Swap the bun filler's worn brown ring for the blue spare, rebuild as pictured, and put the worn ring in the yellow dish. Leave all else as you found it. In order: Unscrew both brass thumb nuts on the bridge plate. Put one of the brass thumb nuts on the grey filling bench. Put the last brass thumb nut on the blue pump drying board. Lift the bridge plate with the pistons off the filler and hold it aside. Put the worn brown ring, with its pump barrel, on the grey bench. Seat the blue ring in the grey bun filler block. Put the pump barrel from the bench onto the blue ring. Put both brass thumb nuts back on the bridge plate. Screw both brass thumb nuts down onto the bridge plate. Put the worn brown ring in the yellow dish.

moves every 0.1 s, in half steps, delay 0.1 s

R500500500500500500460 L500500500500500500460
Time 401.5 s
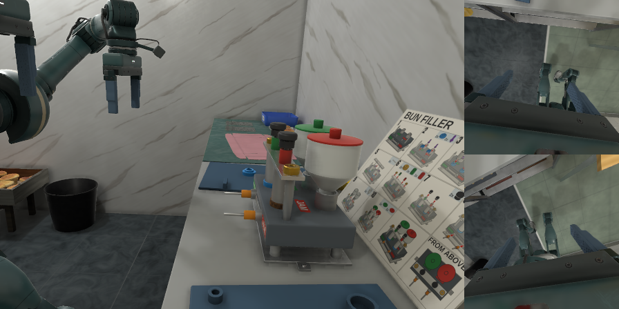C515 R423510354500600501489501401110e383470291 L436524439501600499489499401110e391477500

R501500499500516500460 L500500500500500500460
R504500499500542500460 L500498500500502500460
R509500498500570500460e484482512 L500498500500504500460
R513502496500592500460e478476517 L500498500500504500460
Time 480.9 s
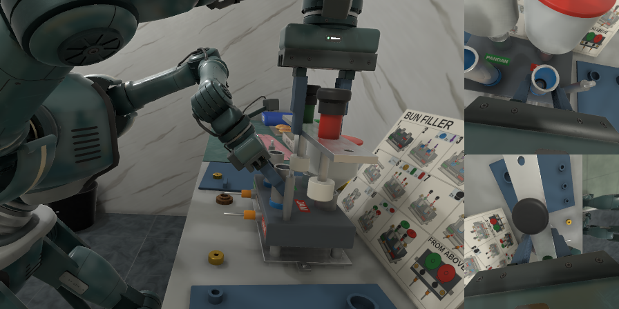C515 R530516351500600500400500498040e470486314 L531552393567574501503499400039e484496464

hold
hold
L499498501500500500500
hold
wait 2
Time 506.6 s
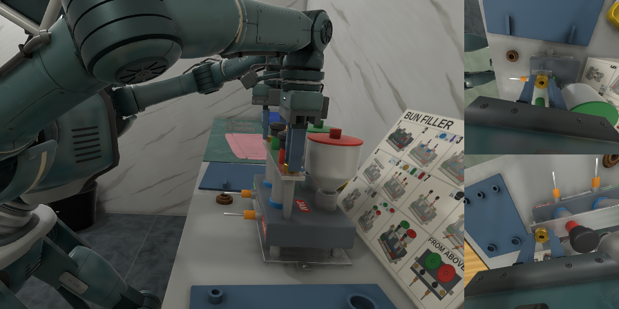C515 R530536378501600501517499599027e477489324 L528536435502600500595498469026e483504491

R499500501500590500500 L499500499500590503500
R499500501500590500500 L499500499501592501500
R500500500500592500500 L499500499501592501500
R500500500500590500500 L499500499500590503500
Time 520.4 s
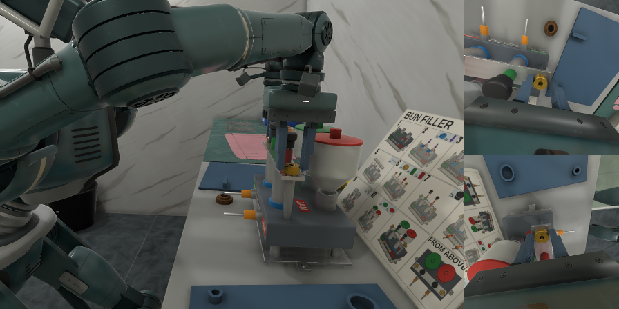C515 R529536378500600500407500464033e481497322 L528537436500600500475500597034e475487488

R500500500500382500500e506510500 L500500500500382497500
R500500500501382501500 L499500501501382499500e488474487
R500500500501382501500 L500500500501382499500
R500500500500382500500 L501498501501382499500
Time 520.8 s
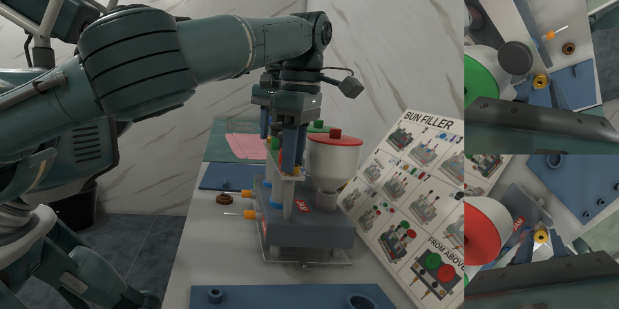C515 R529537378500600500470500405033e482500322 L528537435500600500409500541034e473482486

R500500500499396501488 L500498503501396499486
R500500500499482501500 L500500500501482499500
R500500500500570500500e496488501 L499502499500570500500
R501500499499612499500 L496502498498612504500
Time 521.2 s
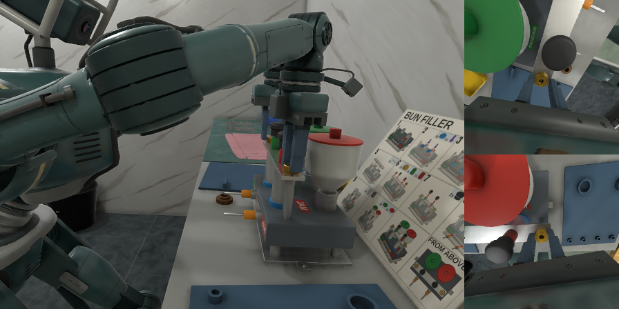C515 R529536378499600500509500400025e482500322 L528536436501600501400501503026e472481485

R501500499499622499500 L493502498500622506500
R502500496499622499500 L493502498500622506500e509518510
R502500496497622497500 L492502500500622506500
R502500496497622497500e491480502 L492502500500624506500
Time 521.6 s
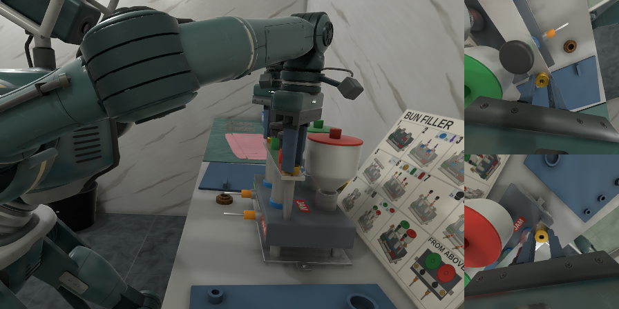C515 R529536378499600501429500430025e481498322 L529536436501600500439501579025e475486488

R502500496497622500500 L490502501500624506500
R502500496497624500500 L490502501503622506500
R500500497496624498500 L489502502503622506500
R500500497496622498500e493478504 L490502504503624506500e508516506
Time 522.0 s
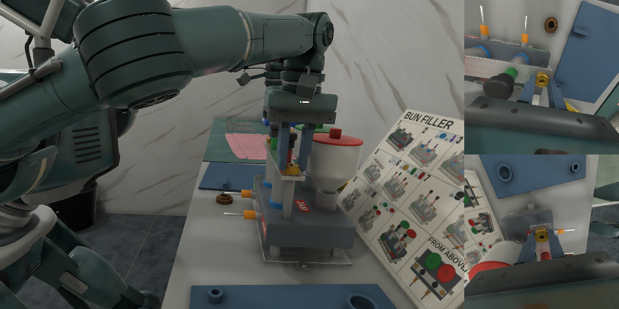C515 R529537378499600501401499513025e480494323 L529536435502600499524500597025e477491489

R499500496497620500500 L490502504503622506500e507514505
R499500496497622500500 L491502505503622506500e508518503
R499500496497622500500 L491502505503622506500e508520503
R499500496497622500500 L493502507503620506500e508518503
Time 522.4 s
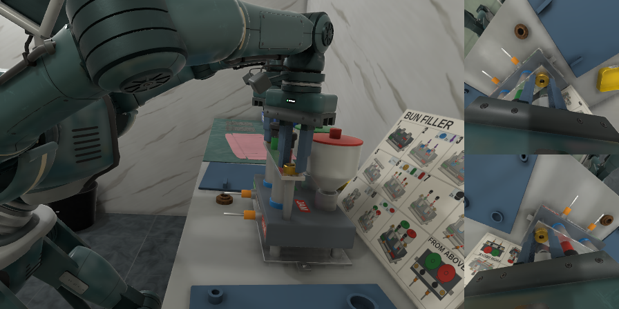C515 R530537378500600501448499585025e478490323 L529536435502600499591498542025e478494490

R499500496497624500500 L493502507503622506500
R497500497496624501500 L494502508503622506500
R499502499496624501500e488474513 L495502507503622506500
R499502499496620501500 L495502507504620504500
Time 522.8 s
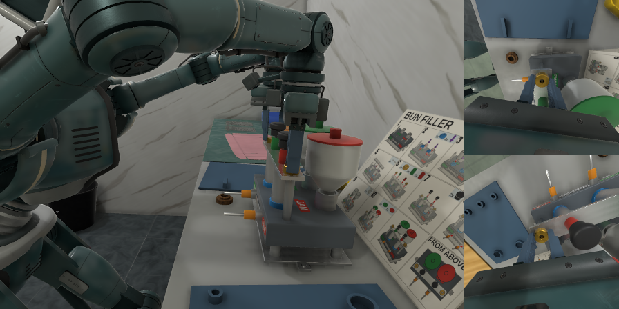C515 R530537378500600501535499594025e476486325 L528537435502600498589498454025e480498491

R499502499496620501500 L497502505504620504500
R499502499496620501500 L498502504504622504500
R499502499497618500500 L498502504503622503500e506512497
R499502499497620500500e486474520 L500502503501620504500
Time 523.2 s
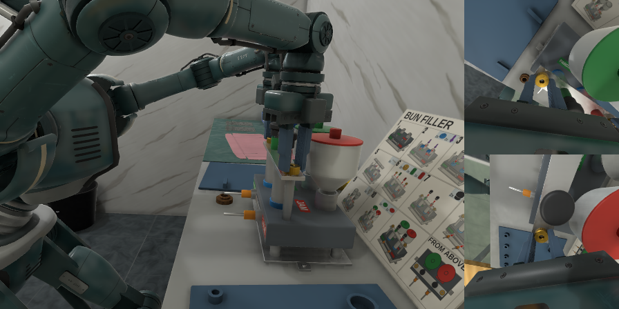C515 R530537378501600501595499530025e473481327 L528537435501600499519499402025e481501491

R499502499499612501500 L500502503501612504500
R499502499499568501500 L500502500501570501500
R499502499499522501500 L500502500
R499502499499504501500
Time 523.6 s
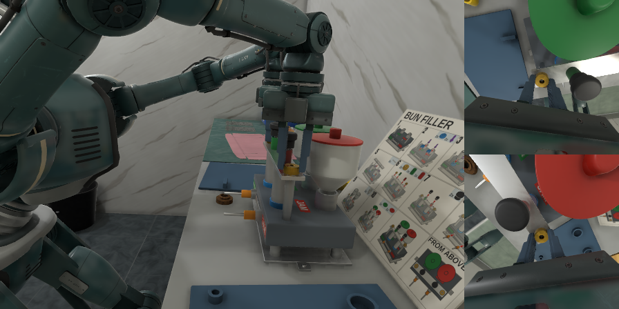C515 R530537378501600501594500467025e472478330 L528537436500600500456500410025e482503491

hold
hold
R499502499499450501510 L500502500500450500510
R499502499499398501508 L500502500501400499508e494488503
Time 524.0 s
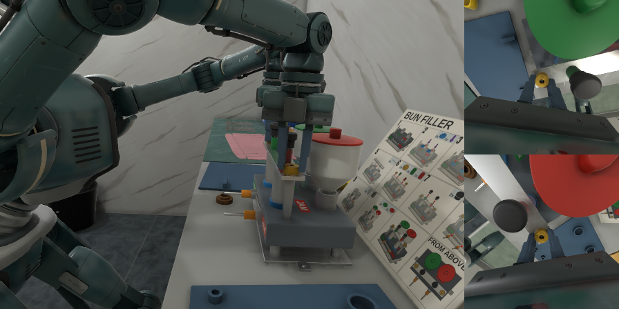C515 R530537378501600500596499470025e472479329 L528537436500600500460500408025e482503491

R499500499500380503500 L500500500501382499500
R500498500501382501500 L500498500500382497500
R503500500501382501500 L500500500500382497500
R501500501500382500500e509518492 L500500500501382499500e493482498
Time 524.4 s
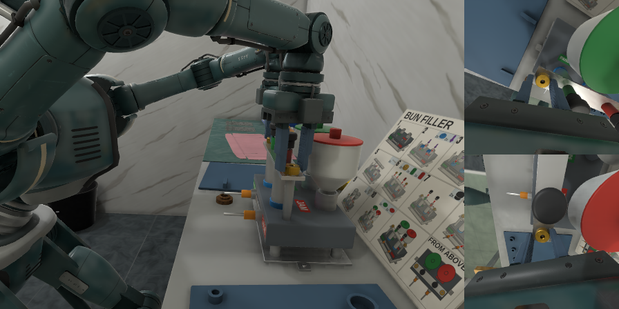C515 R529537378500600500584500555033e475484326 L528537436500600500545500411033e481500491

R500500500500380500500 L500500500501380499500
R499500499501382501500 L500498500500382497500
R501500499501382501500 L500500500500382497500
R501500501501382501500e507516493 L500500500500380497500e493482498
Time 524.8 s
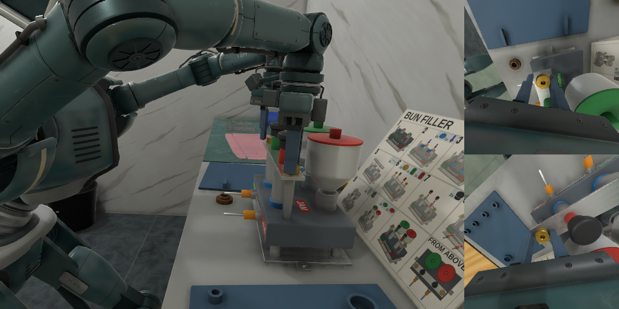C515 R529537378500600500508500600033e477489324 L528537436500600500598500480033e479497491

R500500500501382501500 L500500500500382497500
R500500500500382500500 L500500500501382499500
R500500500500382500500 L501500501501382499500
R500500500501380501500 L500500500500380497500e490478495
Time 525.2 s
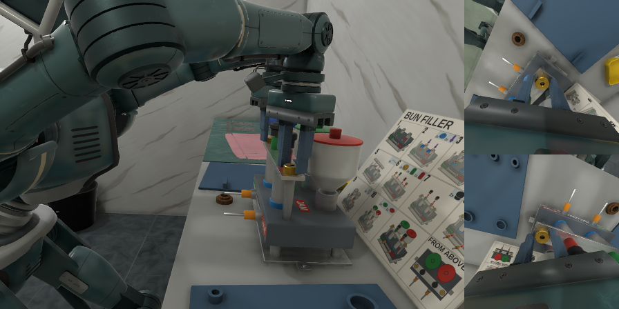C515 R529537378500600500427500569033e479493323 L528537436500600500576500564033e478493490

R500500500501382501500 L499500501500382497500
R500500500501382501500e504512499 L500500500501382499500
R500500500501382501500 L500500500501384499500
R500500500500382500500 L500500500500382497500
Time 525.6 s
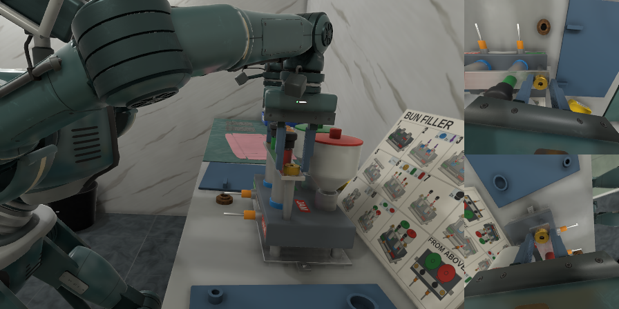C515 R529537378500600500401500486033e480496322 L528537436500600500498500600033e476489489

R500500500500382500500 L500498500500380497500e489474491
R500500500500380500500 L500500500501380499500
R500500500501382501500 L500500500501382499500
R500502500500382503500 L499500501501382499500
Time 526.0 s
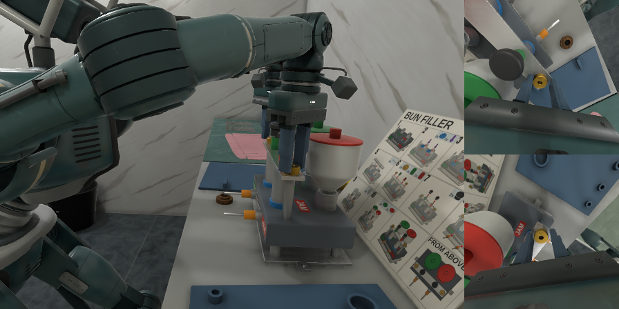C515 R529537378500600500450500414033e482500322 L528537435500600500420500560033e474484487

R501500501500382500500e504508502 L500500503501382499500
R501500501500398500487 L500500503501398499487
R500500500500480500500 L500500500501480499500
R500500500500570500500 L499500499500570500500
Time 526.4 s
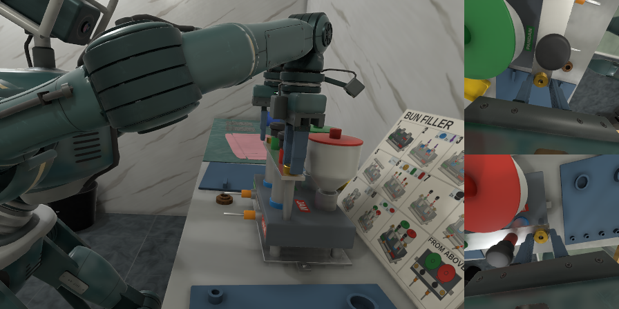C515 R529537378500600500522500403028e483501322 L528537436500600500401500489029e472481485

R500500497499612499500 L496500498500612503500
R500500497499622499500e493482501 L494500500500622506500e509518510
R500500497499624499500 L493500498500624506500
R500500497499620499500 L492500500500622506500
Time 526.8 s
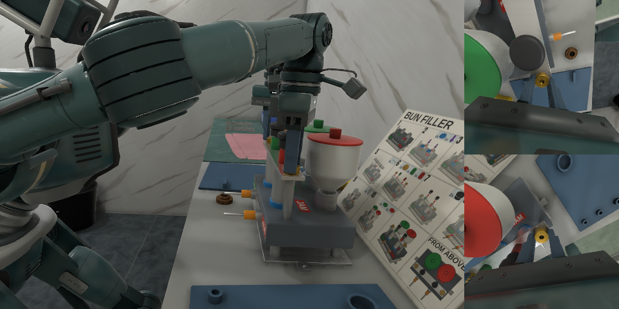C515 R529537378500600500445500416027e481498322 L529537436501600500423501563025e474485487

R500500497499620499500 L492500500500622506500
R500500497499622499500e494484503 L490500501503622506500
R500500497497622500500 L490500501503624506500
R500500497497622500500e491480505 L489500502503622506500
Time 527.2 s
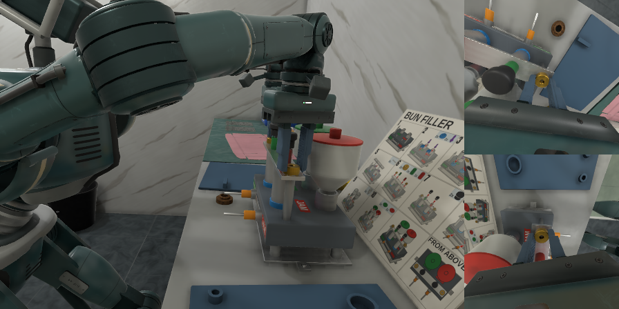C515 R529537378500600501400500491027e480495322 L529537435502600500502500600025e477490489

R500502497497620500500 L490500504503622506500
R500502497499620499500 L490500504503622506500e507514502
R500502497497622500500 L491500505503622506500e507512502
R500502497497622500500 L491500505503622506500e508516503
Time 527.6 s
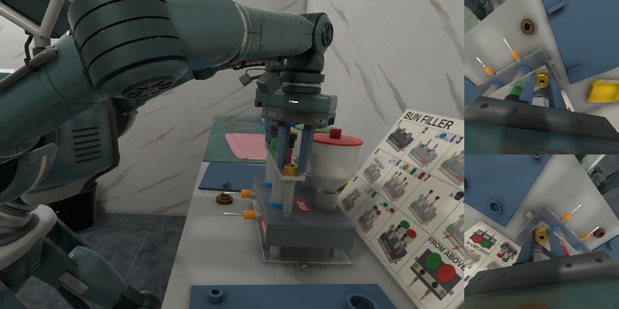C515 R529537378500600501431499572027e479492323 L529537435502600499580499561025e478494490

R500502497497620500500 L493500507503620506500e508518503
R500502497496620498500 L493500507503622506500e507518502
R500502497496620498500 L494500508503620506500e506514500
R500502497497618500500 L495500507504616504500
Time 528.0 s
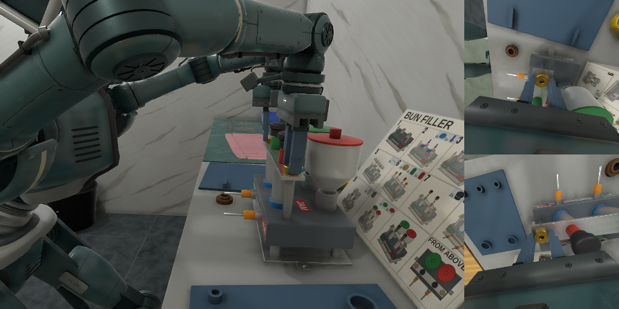C515 R529537378500600501512499599027e477488324 L528537435502600498597498475025e479497491

R499500501500470500504 L500500500500470500500
R500498500500420500504
hold
hold
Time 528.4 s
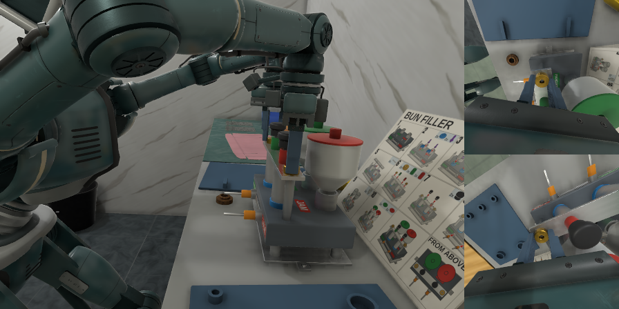C515 R530537378500600501510499599026e477489324 L528537435501600499597498477025e480497491

hold
L500500500499528499500
L500500500500558500500
L500500500500568500500
